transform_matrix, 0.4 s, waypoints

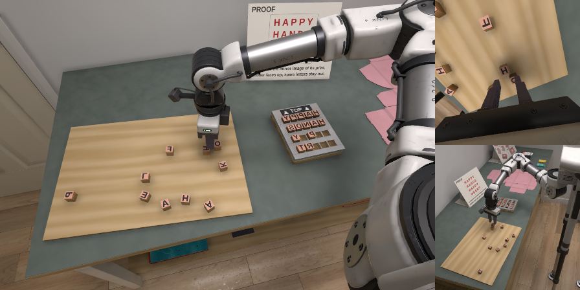R 627 133 72, -1 0 -100, 95 -33 -1, 31. Base. Camera 244 208 612, 55 -13 -83, -24 -97 0
matrix: 0.326 0.945 -0.009 0.627 0.945 -0.326 0.002 0.133 -0.001 -0.009 -1.000 0.072; gripper: 0.031
base: 0.000 0.000 0.000

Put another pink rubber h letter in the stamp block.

matrix: 0.180 0.984 -0.006 0.627 0.984 -0.180 0.002 0.148 0.001 -0.007 -1.000 0.058
